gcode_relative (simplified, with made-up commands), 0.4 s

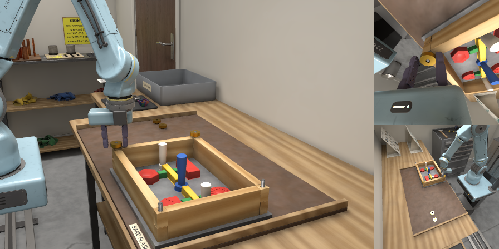R 377 -111 101, 1 0 -100, 95 -30 1, 37. Base. Camera 161 -979 445, 39 86 -32, 91 -41 1

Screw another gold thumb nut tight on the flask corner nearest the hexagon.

G91 G1 X-2.4 Y13.2 Z-0.1 A-0.3 B0.3 C48.4 S36.5
